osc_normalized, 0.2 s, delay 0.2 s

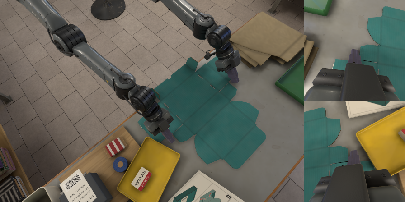R 835 -164 20, 68 1 -73, 1 -100 0, 0. L 831 227 20, 68 1 -73, 1 -100 0, 0. Base. Camera 929 -282 722, -35 22 -91, 65 76 -6

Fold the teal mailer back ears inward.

[0.002, 0.039, 0.004, 0.000, 0.000, 0.000, 1.00, 0.001, -0.041, 0.002, 0.000, 0.000, 0.000, 0.98, 0.000, 0.000, 0.000]
